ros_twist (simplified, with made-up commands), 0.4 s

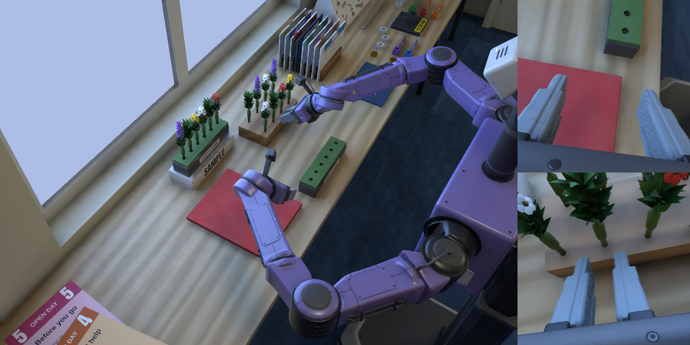R 685 -142 97, 71 3 -71, 4 -100 0, 22. L 517 158 147, 5 -69 -72, -100 -7 0, 68. Base. Camera 75 909 1225, 37 -54 -76, -82 -57 1

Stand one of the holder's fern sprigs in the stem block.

right_twist: {linear: {x: 0.058, y: 0.000, z: -0.033}, angular: {x: 0.00, y: 0.00, z: 0.04}}
right_gripper: {position: 0.022}
left_twist: {linear: {x: 0.000, y: 0.000, z: 0.000}, angular: {x: 0.00, y: 0.00, z: 0.00}}
left_gripper: {position: 0.068}
cmd_vel: {linear: {x: 0.000, y: 0.000}, angular: {z: 0.000}}
